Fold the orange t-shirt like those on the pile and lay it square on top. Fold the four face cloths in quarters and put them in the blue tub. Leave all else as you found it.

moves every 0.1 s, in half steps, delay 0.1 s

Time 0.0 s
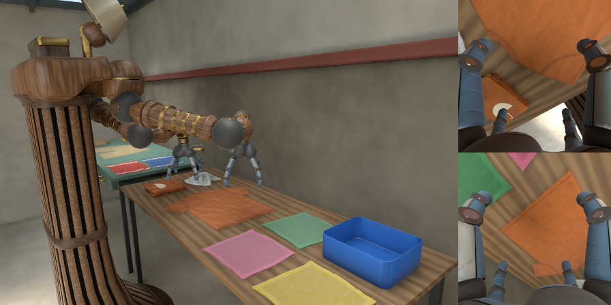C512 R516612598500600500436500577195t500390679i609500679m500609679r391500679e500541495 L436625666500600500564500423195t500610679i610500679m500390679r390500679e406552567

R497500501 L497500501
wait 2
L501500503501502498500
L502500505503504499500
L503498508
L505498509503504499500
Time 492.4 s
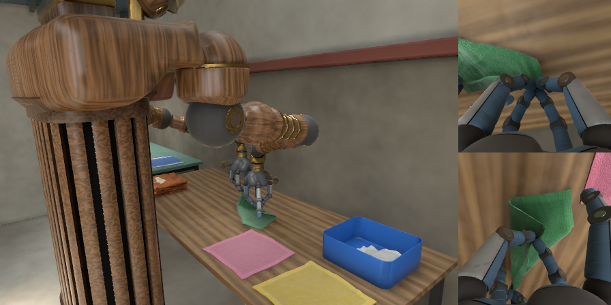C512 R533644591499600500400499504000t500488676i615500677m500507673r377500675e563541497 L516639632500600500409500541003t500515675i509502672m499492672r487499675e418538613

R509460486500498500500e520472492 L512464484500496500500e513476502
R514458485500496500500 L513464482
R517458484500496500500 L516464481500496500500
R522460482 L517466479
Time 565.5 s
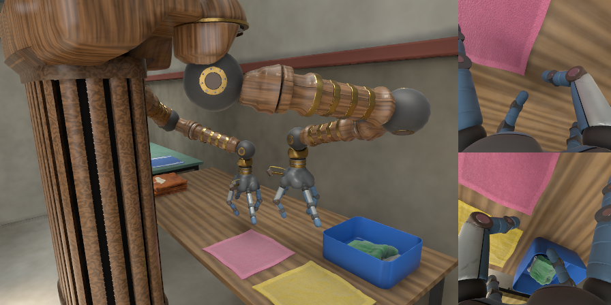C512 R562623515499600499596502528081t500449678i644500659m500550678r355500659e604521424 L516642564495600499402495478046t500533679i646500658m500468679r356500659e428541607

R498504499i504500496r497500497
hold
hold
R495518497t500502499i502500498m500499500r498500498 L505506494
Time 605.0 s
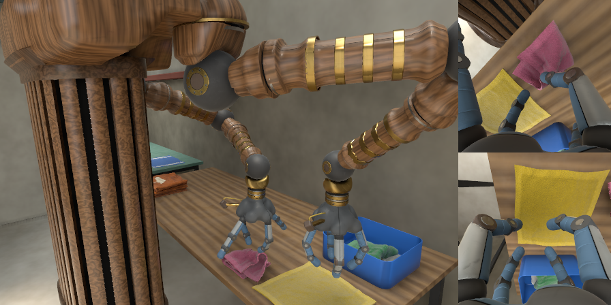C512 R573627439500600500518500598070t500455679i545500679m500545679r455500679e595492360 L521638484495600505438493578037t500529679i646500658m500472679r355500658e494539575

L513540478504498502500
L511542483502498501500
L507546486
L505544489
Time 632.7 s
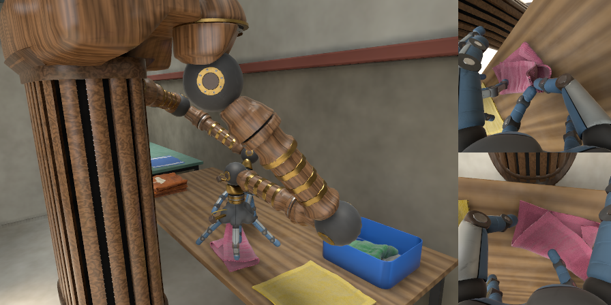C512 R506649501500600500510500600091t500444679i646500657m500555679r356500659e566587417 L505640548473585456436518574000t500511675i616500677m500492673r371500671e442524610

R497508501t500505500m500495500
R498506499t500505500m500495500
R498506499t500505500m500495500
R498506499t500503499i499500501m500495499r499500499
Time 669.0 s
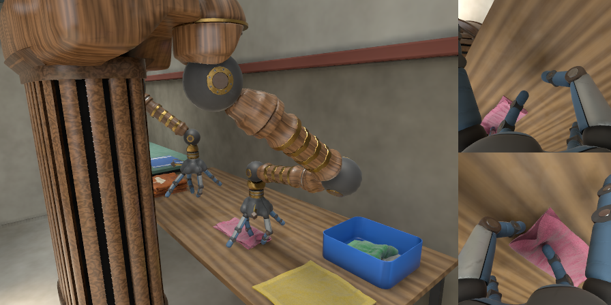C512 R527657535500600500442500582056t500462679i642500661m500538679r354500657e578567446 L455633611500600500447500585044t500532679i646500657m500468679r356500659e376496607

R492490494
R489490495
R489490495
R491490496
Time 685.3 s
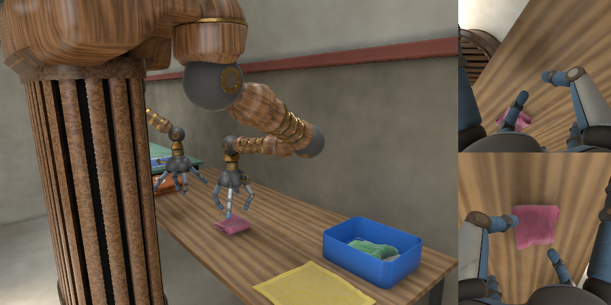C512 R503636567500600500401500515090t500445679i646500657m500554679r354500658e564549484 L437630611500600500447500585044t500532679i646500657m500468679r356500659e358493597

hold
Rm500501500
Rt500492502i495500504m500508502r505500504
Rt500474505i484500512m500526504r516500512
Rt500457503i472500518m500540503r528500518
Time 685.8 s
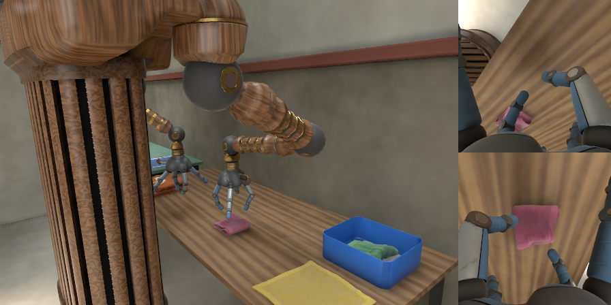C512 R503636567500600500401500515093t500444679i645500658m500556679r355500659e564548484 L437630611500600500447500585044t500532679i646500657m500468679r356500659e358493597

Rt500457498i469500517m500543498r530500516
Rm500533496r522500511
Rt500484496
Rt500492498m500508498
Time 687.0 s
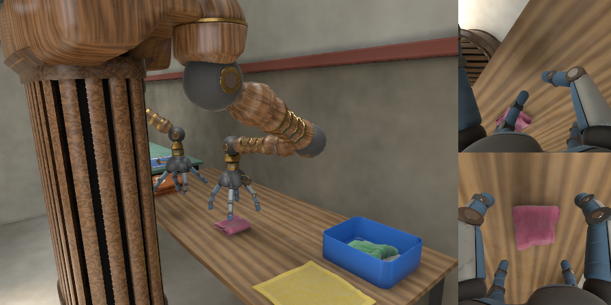C512 R504637566500600501401500515193t500393680i606500680m500606680r394500680e565548484 L437630611500600500447500585044t500532679i646500657m500468679r356500659e358493597

R501504494502500501500t500503499i498500499m500498499r502500499
R501504494504500502500t500502499i501500498m500500498r500500498
R504504493i496500499m500498499r503500499
R504506493502500501500t500503500m500496500r504500500
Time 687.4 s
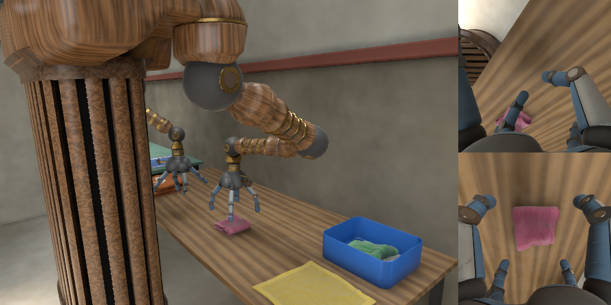C512 R504637566498600502401498515185t500398679i603500679m500602679r398500679e566549482 L437630611500600500447500585044t500532679i646500657m500468679r356500659e358493597

R503506495502500501500t500504500i494500500m500496500r504500500
R504506493504500502500m500496500r505500500
R504506493504500502500t500505500i496500500m500496500
R504506493504500502500t500508500i496500500m500496500r504500500
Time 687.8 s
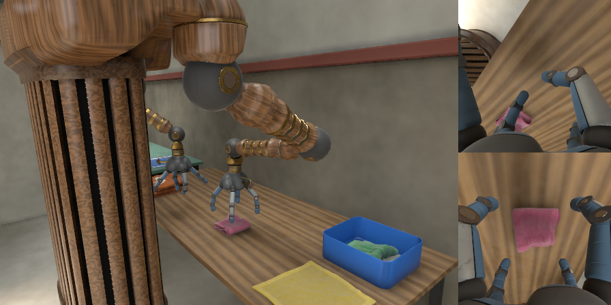C512 R505639565497600504401497515176t500402679i597500679m500597679r404500679e567550480 L437630611500600500447500585044t500532679i646500657m500468679r356500659e358493597

R503506495t500509500i496500500m500496500r504500500
R505506494504500502500i496500500m500496500r505500500
R505508494503500504500t500501500i494500500m500494500r505500500
R504508493503500504500t500504500i496500500r505500500
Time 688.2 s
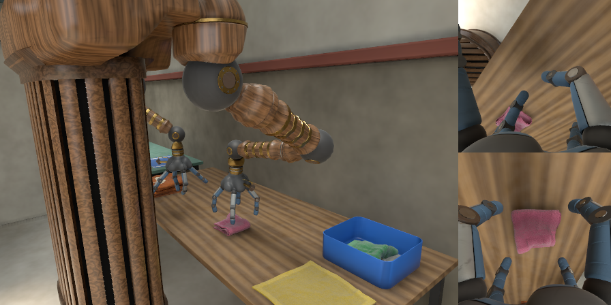C512 R506640564496600506401495515162t500411679i593500679m500593679r408500679e569552477 L437630611500600500447500585044t500532679i646500657m500468679r356500659e358493597

R502508492504500502500t500502500i494500500m500494500r505500500
R504508493504500502500t500506500r505500500
R504508493504500502500t500502500i494500500m500495500r505500500
R504508493504500502500t500506500m500495500r505500500
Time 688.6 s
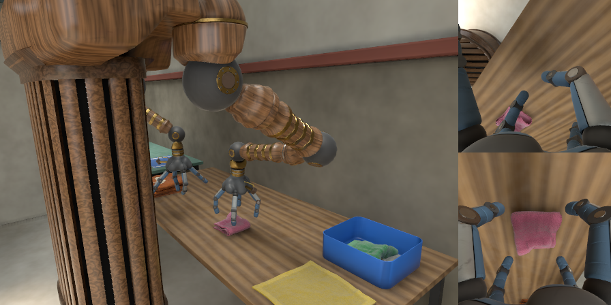C512 R506642563494599508401493515152t500415679i586500679m500587679r414500679e570553474 L437630611500600500447500585044t500532679i646500657m500468679r356500659e358493597

R504510493504500502500t500507500i496500500m500495500r505500500
R504510493i496500500m500495500r505500500
R504508493503500504500t500507500i493500500m500495500r505500500
R503508495503500504500i496500500m500495500r505500500
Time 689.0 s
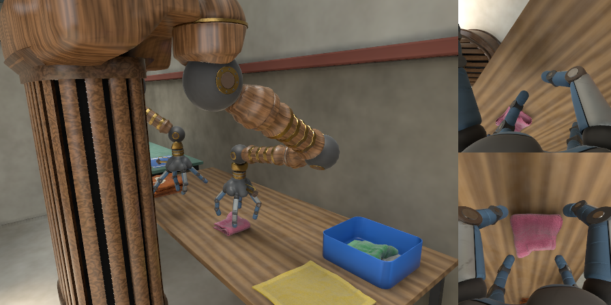C512 R507644562493599510401491514139t500422679i582500679m500581679r420500679e571555472 L437630611500600500447500585044t500532679i646500657m500468679r356500659e358493597

R504510493504500502500t500506500i495500500m500495500r505500500
R504510493504500502500i495500500m500495500r505500500
R503508495504500502500t500500499m500495500r505500500
R503508495504500502500t500503500i495500500m500495500r505500500
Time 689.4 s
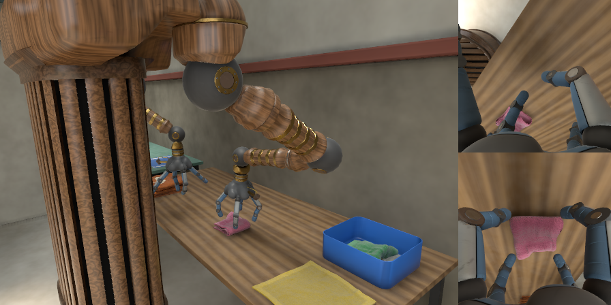C512 R508645561491599512402489514127t500428679i575500679m500575679r425500679e572557469 L437630611500600500447500585044t500532679i646500657m500468679r356500659e358493597

R501510494504500502500t500504500i495500500m500495500r505500500
R503510495i495500500m500495500r505500500
R503510495502500501500t500505500i495500500m500495500r505500500
R503510495t500505500i495500500m500495500r505500500
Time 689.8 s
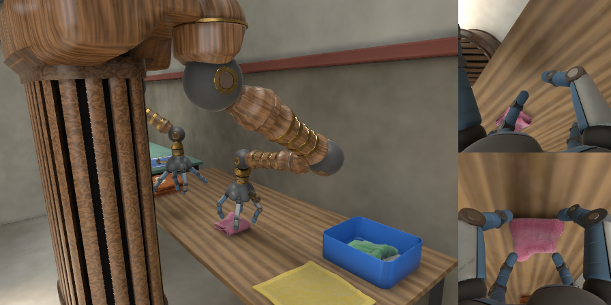C512 R508647561490598514402488514118t500432679i570500679m500570679r431500679e573558466 L437630611500600500447500585044t500532679i646500657m500468679r356500659e358494597

R503510495t500505500i495500500m500495500r505500500
R503508495t500505500i495500500m500495500r505500500
R500508496t500505500i495500500m500495500r505500500
R500508496t500505500i495500500m500495500r505500500
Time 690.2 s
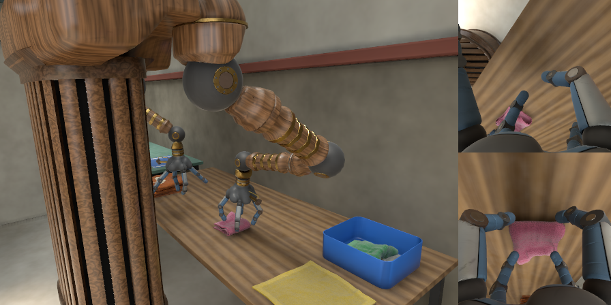C512 R509649560490598514402488514107t500438679i565500679m500564679r436500679e573559465 L437630611500600500447500585044t500532679i646500657m500468679r356500659e358493597

R500510496t500506500i495500500m500495500r505500500
R502510496i495500500m500495500r505500500e502498501
R502508496t500506500i495500500m500495500r505500500
R502506496i494500500m500495500r505500500
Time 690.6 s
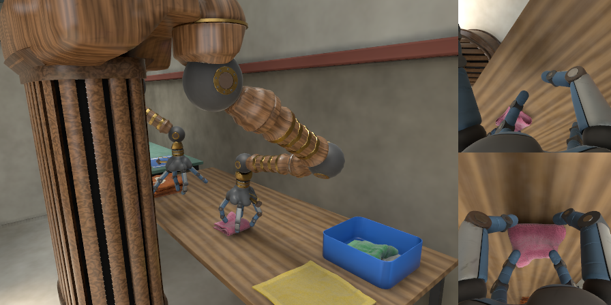C512 R509651560490598515402488514095t500444679i559500679m500559679r442500679e573560465 L437630611500600500447500585044t500532679i646500657m500468679r356500659e358494597

R500508496t500506500i494500500m500495500r505500500
R500508496i494500500m500495500r505500500
R500508496t500505500i494500500m500495500r505500500
R502506496i494500500m500495500r505500500
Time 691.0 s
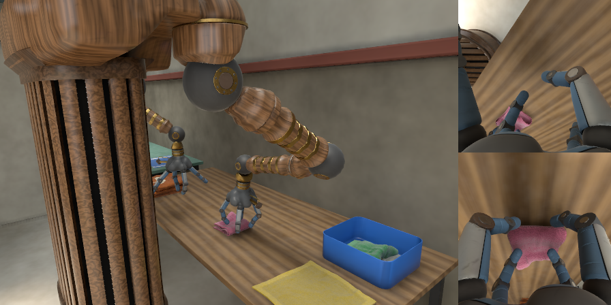C512 R509653559490598514402488514083t500451679i552500679m500553679r448500679e573560465 L437630611500600500447500585044t500532679i646500657m500468679r356500659e358494597

R502506496i495500500m500495500r505500500
Rt500503499i496500499m500496499r503500499
R501504498t500507498i491500498m500491498r508500498
Rt500500499i499500500m500498500r501500500
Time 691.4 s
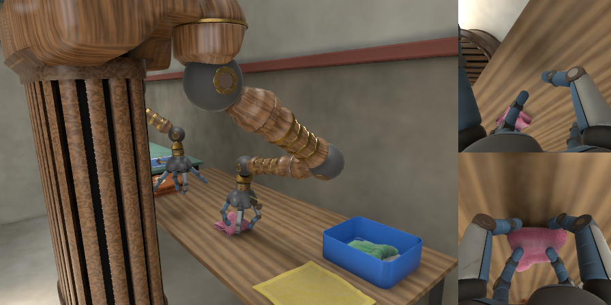C512 R509654559490598514402488514074t500454679i547500679m500548679r453500678e572561464 L437630611500600500447500585044t500532679i646500657m500468679r356500659e358494597

Rt500498501
Rt500496501
hold
Ri501500500
R499502497
R499508497
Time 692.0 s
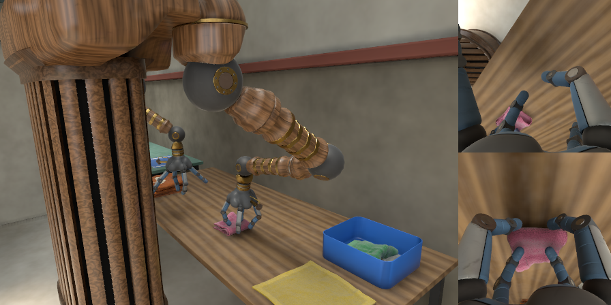C512 R510654559490598514402488514073t500454679i546500679m500546679r454500679e572561464 L437630611500600500447500585044t500532679i646500657m500468679r356500659e358494597

R499514497
R499518497
R499520497
R499518497
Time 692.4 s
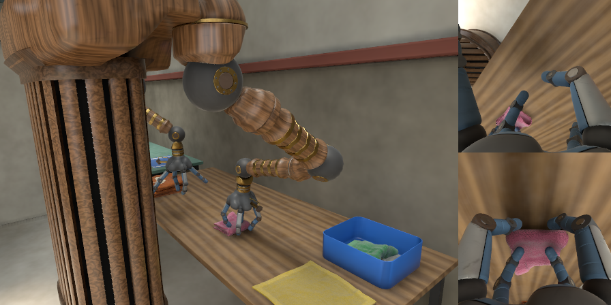C512 R510657559490598514402488514073t500454679i546500679m500546679r454500679e571562464 L437630611500600500447500585044t500532679i646500657m500468679r356500659e358494597

R499514497t500503500i498500500m500498500r502500500
R499510497502500501500t500505499i492500498m500493498r507500498
R498510499t500513496i481500494m500482494r518500494
R497510501503500504500t500519492i472500488m500471488r529500488
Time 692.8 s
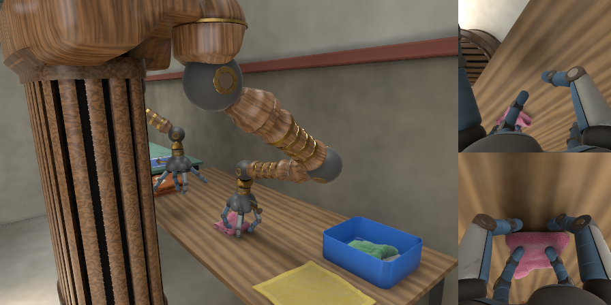C512 R510658559489598515402487514069t500456678i544500678m500545678r455500678e571563464 L437629611500600500447500585044t500532679i646500657m500468679r356500659e358494597

Rt500518493i475500489m500474489r526500489
R498504499504502502500t500512496i483500493m500481493r519500493
R497502501504500502500t500507499i491500498
R497502501504500502500t500506499i493501499m500489496r509501497
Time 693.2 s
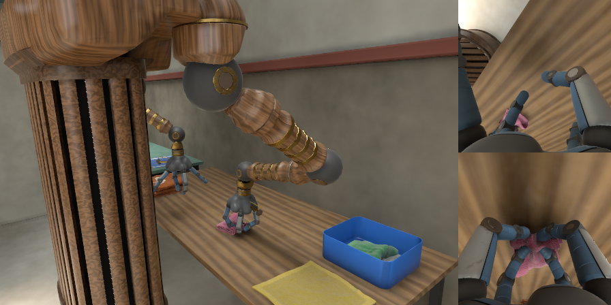C512 R509659560488598517402485514028t500475672i519499668m500522670r479499669e571564463 L437630611500600500447500585044t500532679i646500657m500468679r356500659e358494597

R498502499504500502500t500507498i492502498m500488495r510501496
R498502499503500504500t500508497i491502497m500487495r511501496
R497502501505500504500t500508497m500486494r512501495
R497504501505500503500t500509497i491502496r513501494
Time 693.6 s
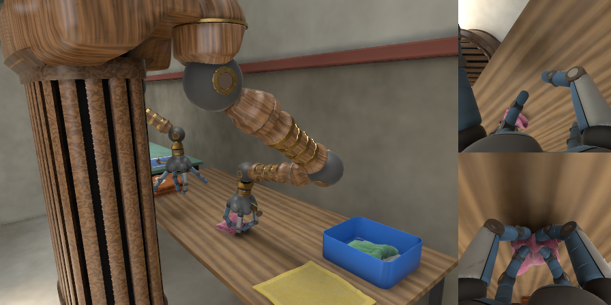C512 R508659561486597519402483513025t500476673i517498670m500521672r480499671e571565461 L437630611500600500447500585044t500532679i646500657m500468679r356500659e358494597

R497504501505500503500i490502495m500485492
R497504501505500504500t500509496i489502495m500484492r514501493
R497504501506500505500t500509496
R497504501506500505500t500510496i489502495m501483492r515501493
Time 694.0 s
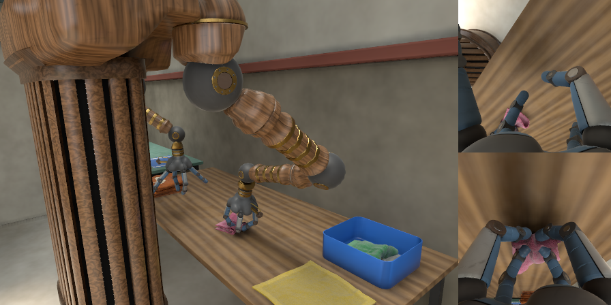C512 R508659562483596523403480513023t500478674i516498670m499521673r480499672e571566459 L437630611500600500447500585044t500532679i646500657m500468679r356500659e358494597

R496504500506500505500i488502494m501483491
R496504500505500503500t500510495m501482491r516500492
R496506500504500502500t500511495i487502494m501481490r517500491
hold
